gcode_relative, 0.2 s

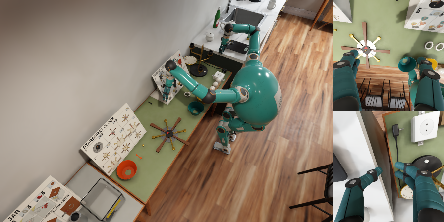R 386 -324 184, 0 1 -100, 22 98 1, 28, tips 0 -23 146, 12 22 147, -12 22 147. L 518 480 292, 0 0 -100, 0 -100 0, 126, tips 0 75 145, 12 -74 147, -12 -74 147. Base. Camera 81 1304 1298, 30 -53 -80, -87 -49 0

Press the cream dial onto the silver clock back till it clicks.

T1 G91 G1 X39.6 Y-6.7 Z1.2 A0.0 B0.0 C0.0 S27.9
